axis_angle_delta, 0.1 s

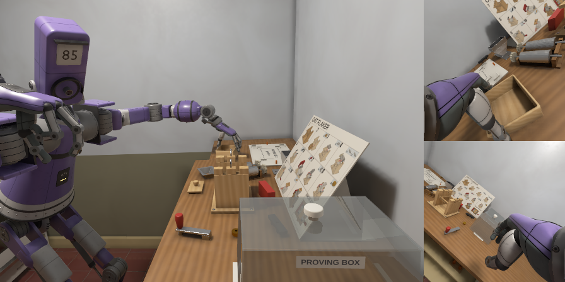R 489 -340 319, 19 9 -98, 89 41 21, 38, tips 15 20 124, 24 73 125, 6 73 125, -10 41 66. L 536 559 64, 0 1 -100, -100 -7 0, 91, tips 15 9 124, 22 -100 126, 4 -94 126, -13 -93 122. Base. Camera 902 -658 437, -34 91 -25, 94 34 -6

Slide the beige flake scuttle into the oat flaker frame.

right position: 0.0 0.0 0.0; gripper: 3.8; thumb: 0.0 0.0 0.0; ring: 0.0 0.0 -0.1
left position: 0.0 0.0 1.4; rotation: -0.95 -0.23 0.23 0.1; gripper: 7.6; thumb: 0.0 -3.7 0.3; index: -0.2 1.9 0.2; middle: 0.0 1.3 -0.1; ring: 0.1 0.2 0.0
